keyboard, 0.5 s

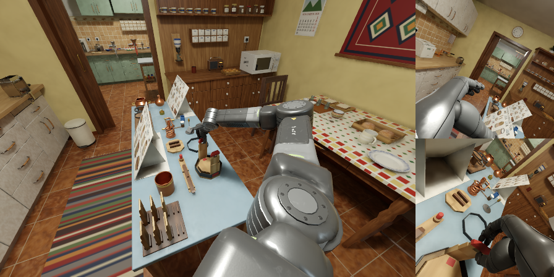R -26 513 667, 9 99 10, -49 -4 87, 20, tips 15 29 125, 23 64 126, 7 65 126, -10 41 63, -22 39 57. L -420 161 194, 37 28 89, 86 26 -44, 96, tips 15 12 123, 21 -106 124, 4 -106 125, -13 -107 122, -28 -104 102. Base. Head -55 37. Camera 688, 0 60 80, 100 0 0

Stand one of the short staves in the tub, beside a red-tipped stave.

R> a1 r21 s5 ring 0 0 2 little 0 0 2
